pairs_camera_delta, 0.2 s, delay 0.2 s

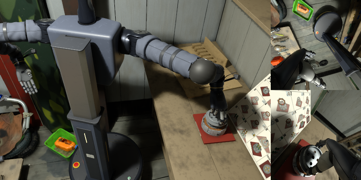R 406 125 1169, 1 72 70, 11 69 -72, 82, tips 15 -4 125, 24 93 126, 6 93 125, -10 43 56, -22 42 51. L -575 -33 1332, 59 61 -52, 9 -70 -71, 96, tips 15 12 123, 21 -106 124, 4 -106 125, -13 -107 122, -28 -104 102. Base. Camera 1798, -1 -73 -69

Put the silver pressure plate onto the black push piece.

R: position x=+0 y=+3 z=+3 rotation rx=+0.0 ry=-0.4 rz=-0.3 grip=-15 thumb thumb_x=+2 thumb_y=+35 thumb_z=+0 index index_x=-2 index_y=-19 index_z=+0 middle middle_x=+0 middle_y=-19 middle_z=-2 ring ring_x=+0 ring_y=+0 ring_z=+0 little little_x=+0 little_y=+0 little_z=+0 | L: position x=+0 y=+0 z=+0 | base forward=+0 left=+0 turn_left=+0.0
